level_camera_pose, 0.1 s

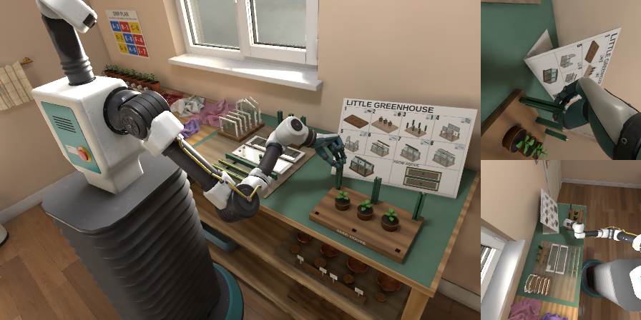R 260 653 843, 54 70 -47, 64 2 77, 13, tips 15 31 124, 24 60 126, 6 59 126, -10 43 56, -22 41 51. Base. Camera 1555, -7 58 81, 99 13 0
R565663461554570453564502577013t500500500i500500500m500500500r500500500l500500500 B500500500

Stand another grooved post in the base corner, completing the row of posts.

R565665461554570454564502577000t501512497i499494498m500495498l501499501
